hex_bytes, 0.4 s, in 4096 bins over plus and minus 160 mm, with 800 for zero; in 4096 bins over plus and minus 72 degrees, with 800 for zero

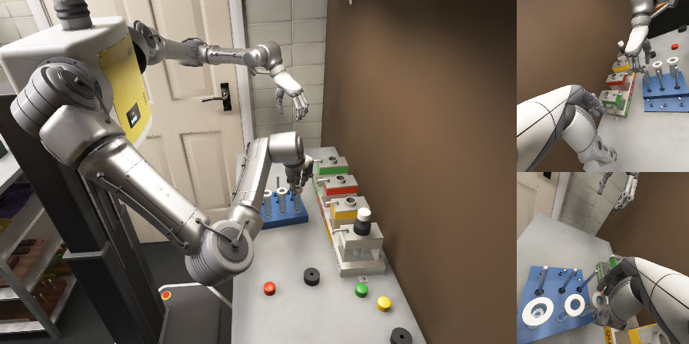R 80 628 816, 0 100 -1, 47 1 88, 36, tips 14 24 134, 26 76 136, 7 76 136, -11 43 71. L 81 516 1116, 0 100 0, -73 0 69, 70, tips 12 -8 134, 25 -94 136, 7 -94 136, -12 -94 132. Base. Camera 1615, -4 57 82, 100 7 0

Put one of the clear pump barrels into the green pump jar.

7FA80283B7F67F9802DF780480A80780179D7FB8007A57FB800800800800800800800800800540800800800800800800800800800800800800800800800
